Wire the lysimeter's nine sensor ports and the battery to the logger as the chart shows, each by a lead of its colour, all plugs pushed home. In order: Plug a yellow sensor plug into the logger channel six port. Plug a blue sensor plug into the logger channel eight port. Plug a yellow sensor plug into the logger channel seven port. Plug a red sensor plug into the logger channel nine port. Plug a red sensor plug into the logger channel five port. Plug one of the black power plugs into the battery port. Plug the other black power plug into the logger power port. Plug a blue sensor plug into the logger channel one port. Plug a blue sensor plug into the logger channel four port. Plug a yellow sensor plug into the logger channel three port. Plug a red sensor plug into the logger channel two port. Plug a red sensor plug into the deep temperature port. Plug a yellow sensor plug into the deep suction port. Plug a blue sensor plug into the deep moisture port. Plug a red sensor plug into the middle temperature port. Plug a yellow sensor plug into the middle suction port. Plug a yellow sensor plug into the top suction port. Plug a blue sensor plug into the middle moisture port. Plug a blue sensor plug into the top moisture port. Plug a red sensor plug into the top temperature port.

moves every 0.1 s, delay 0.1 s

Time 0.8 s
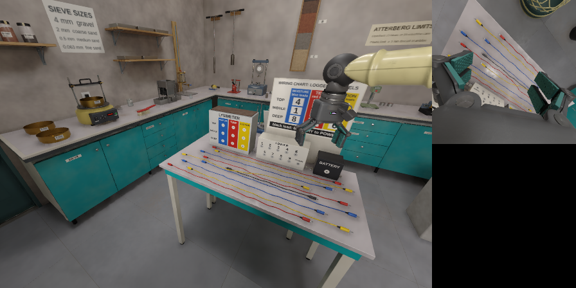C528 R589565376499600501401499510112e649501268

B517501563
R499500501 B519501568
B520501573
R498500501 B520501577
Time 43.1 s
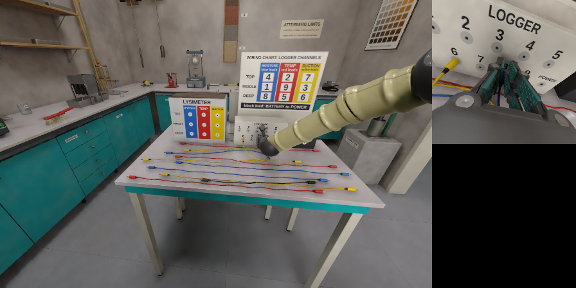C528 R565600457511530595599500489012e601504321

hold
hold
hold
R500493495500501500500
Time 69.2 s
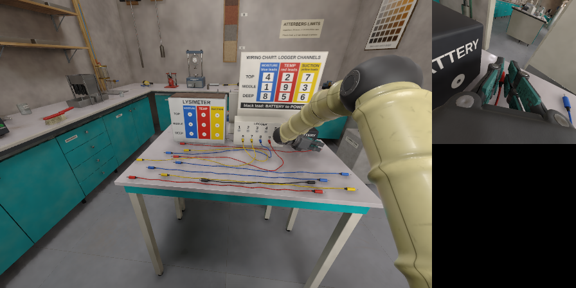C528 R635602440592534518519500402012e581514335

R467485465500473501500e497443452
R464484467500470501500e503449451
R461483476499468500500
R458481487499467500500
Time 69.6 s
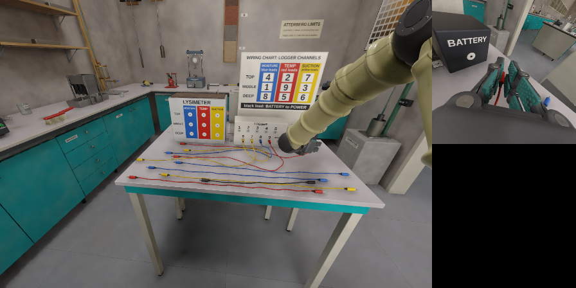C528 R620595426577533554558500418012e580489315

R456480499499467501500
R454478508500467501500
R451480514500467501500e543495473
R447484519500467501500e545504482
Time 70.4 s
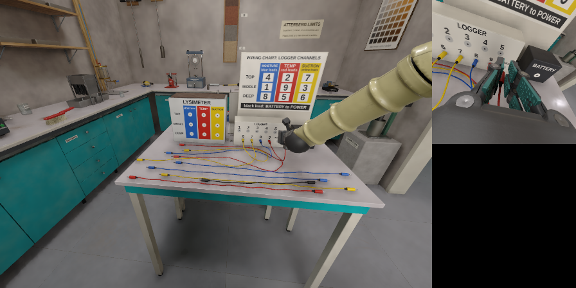C528 R581585433514534593599500485012e602482296

R500504509
hold
R501500502
R500499501
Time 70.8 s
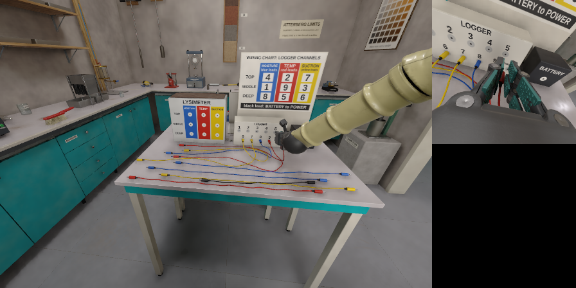C528 R581587436512534593599500487012e604485300

hold
hold
R502499512
R503498523
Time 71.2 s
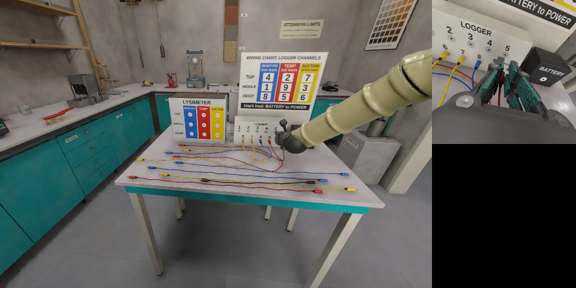C528 R581587437512534593599500487012e604485301

R503499527
R503499524e494508513
R502498518e494506510
R501500513e496505508
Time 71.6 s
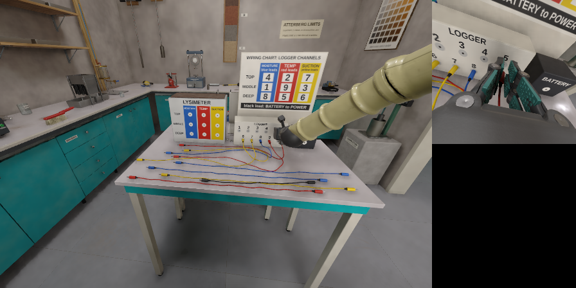C528 R583586448512534593599500487012e602489306

R501500509
R501499506
R500499505
R500499505
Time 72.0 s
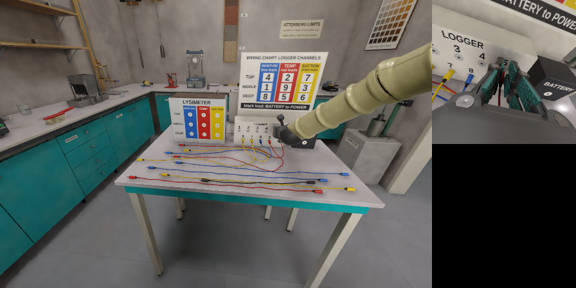C528 R583586452512534593599500487012e601490308

R500499504501500500500
hold
hold
hold
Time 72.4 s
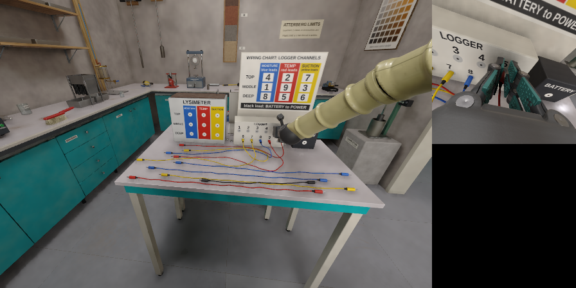C528 R583586453512534593599500487012e600491309

R500499505
R500499509
R501500512503499500500
R501500514505499499500
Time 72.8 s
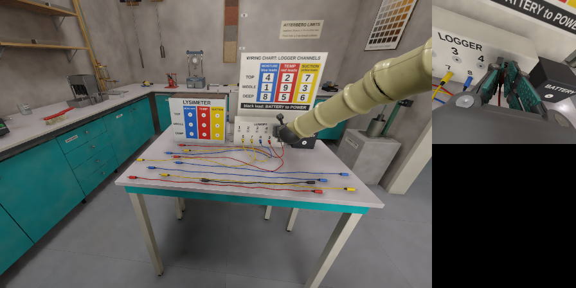C528 R583586454512535593599500487012e600491310

R501500513506500499500
hold
R501499510504500500500
R501499509
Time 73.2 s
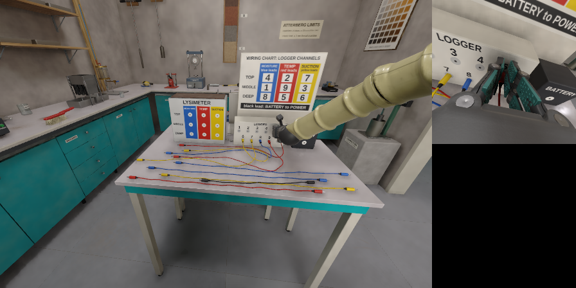C528 R583587455512531594599500487012e602494311

R500499505502500500500
R499499501501501500500e495497500
R499499500e495498500
Re499500500
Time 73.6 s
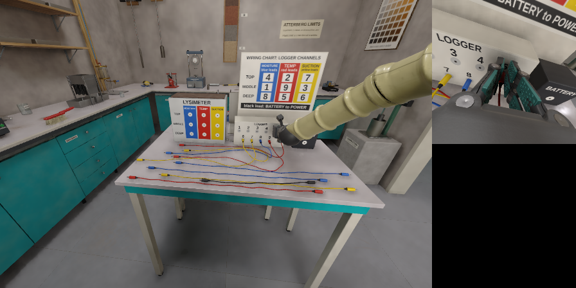C528 R584587455513531594599500487012e602493310

R499498500500499500500
hold
hold
R499499500501500500511
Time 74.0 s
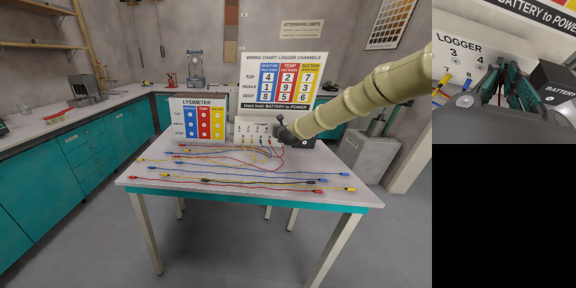C528 R584587455512531594599500487012e601493310

hold
hold
hold
R500498498500501500500
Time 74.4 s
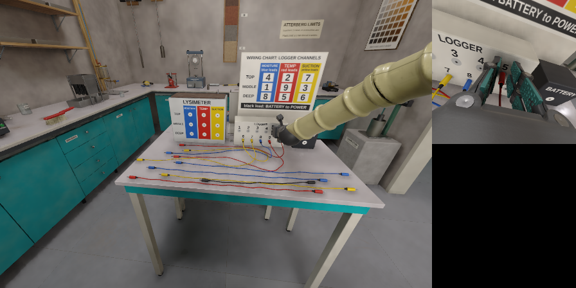C528 R583586455512530595599500487023e602493311

R499486489500502500500
R498475477500505500503
R502478459499514500500
R506489446499524500504e440462478
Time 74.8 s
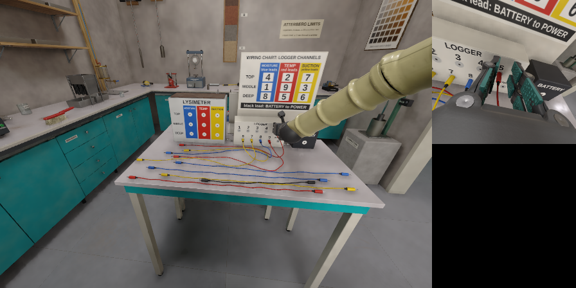C528 R583580448518530594598501481026e599488306

R510499441499531500500e428468484
R514504441499534500504e428478490
R515506443499535500500e435487494
R514507444499535500504e445494498
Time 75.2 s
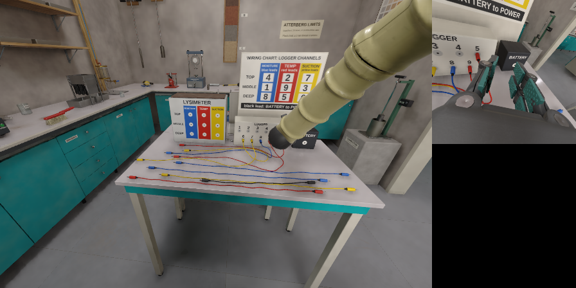C528 R588580423555532577581501441034e574474298

R511508444499535500500e456499501
R510512444498535501500e467503506
R509521445498535501500
R508530448499533500500
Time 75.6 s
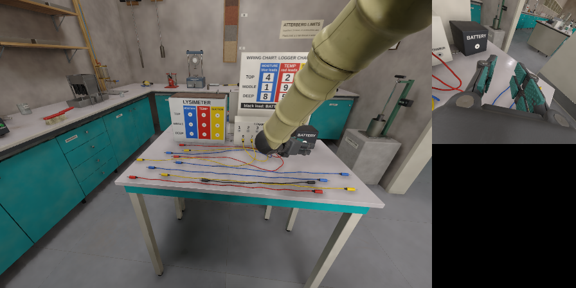C528 R593584399585534541543501410038e556473297

R505534457499525500500
R503532468499517500503
R504524482499510500500
R505516494
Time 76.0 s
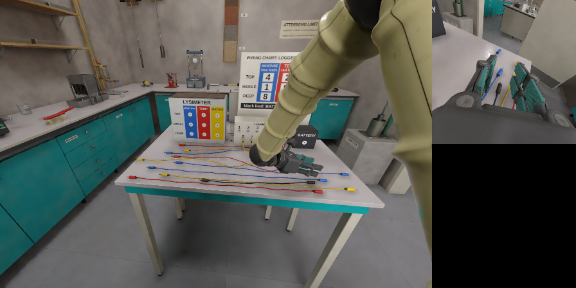C528 R595597382593534512513500401041e551479306

R504508499
hold
hold
hold
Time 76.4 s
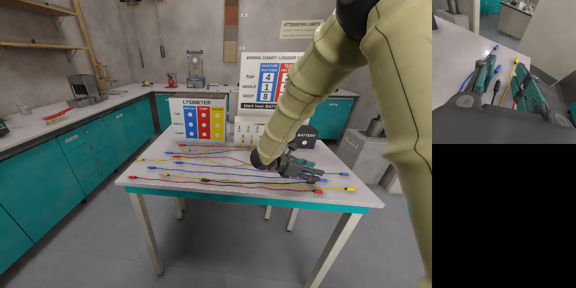C528 R597600382593534510511500401041e551481309

R500500500
hold
R500502500500500500483
R500510500500499500500
R499519501500498500500
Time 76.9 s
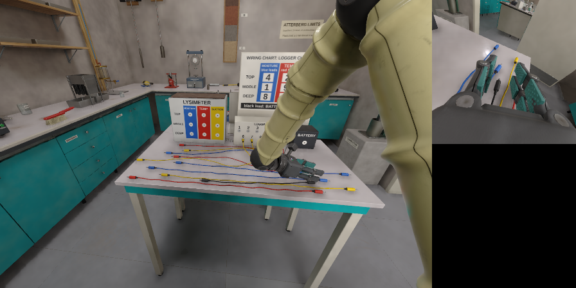C528 R597601382593534510511500401031e551481309

R499521501
R500518501500499500500
R500511500
R500506500
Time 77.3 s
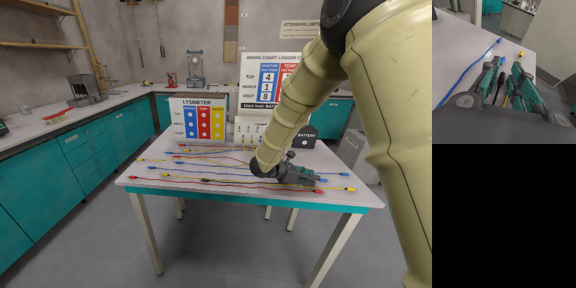C528 R597609382593534512513500401024e550486314

R500505500500499500476
hold
hold
hold
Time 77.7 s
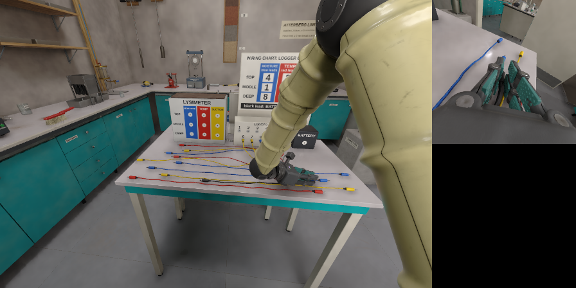C528 R597610383593533513514500401012e549487315

hold
hold
hold
hold
R501488499500498502500
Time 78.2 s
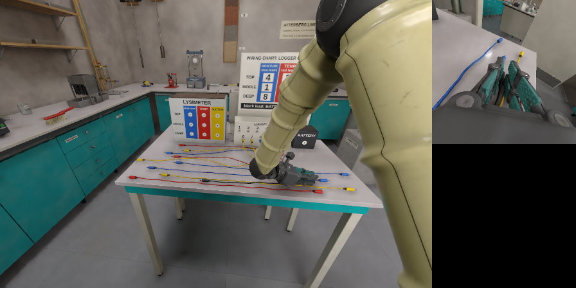C528 R597609383593533513514500401012e549487315

R503474501500493502500
R511469514500484500500
R518476529500474499500
R521487538500469500500
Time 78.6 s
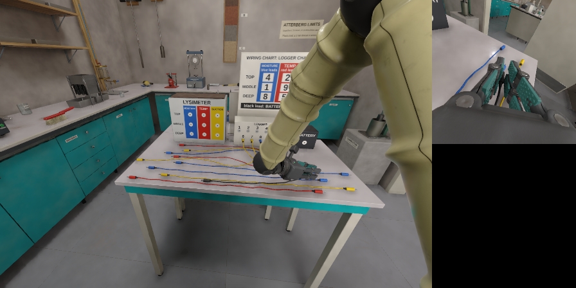C528 R599601385591534524526500403012e553480307

R520493537501468500500
R518495535501468500500
R517497534500468500500
R517498533500469500500
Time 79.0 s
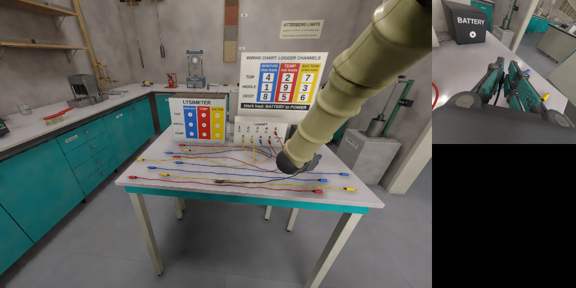C528 R607597401571533562565500424012e567476301

R516498532501470500500e579509484
R516500531501472500500e582517484
R516503531501473500500e583525484
R517506531501476500500e581532486
